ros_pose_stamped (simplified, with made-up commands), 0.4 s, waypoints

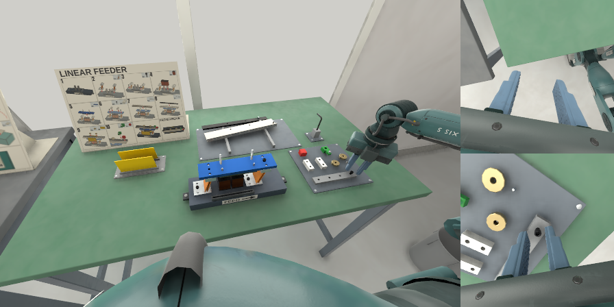R 401 -494 43, 0 0 -100, -70 -71 0, 22. L 329 413 233, 1 0 -100, -43 -90 -1, 45. Base. Head -11 45. Camera 109 -16 493, 69 -14 -71, -19 -98 0
right_pose: {position: {x: 0.4011, y: -0.4936, z: 0.0433}, orientation: {x: -0.925, y: 0.379, z: 0.003, w: 0.000}}
right_gripper: {position: 0.0222}
left_pose: {position: {x: 0.3288, y: 0.4135, z: 0.2329}, orientation: {x: -0.975, y: 0.222, z: -0.005, w: 0.003}}
left_gripper: {position: 0.0454}
base: {forward: 0.0000, left: 0.0000, turn_left: 0.000}
head: {pan: -0.194, tilt: 0.786}

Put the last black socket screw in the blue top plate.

right_pose: {position: {x: 0.4002, y: -0.4935, z: 0.0354}, orientation: {x: -0.923, y: 0.386, z: 0.003, w: -0.002}}
left_pose: {position: {x: 0.3291, y: 0.4134, z: 0.2330}, orientation: {x: -0.974, y: 0.227, z: -0.005, w: 0.002}}
base: {forward: -0.0001, left: 0.0005, turn_left: 0.000}
head: {pan: -0.191, tilt: 0.784}
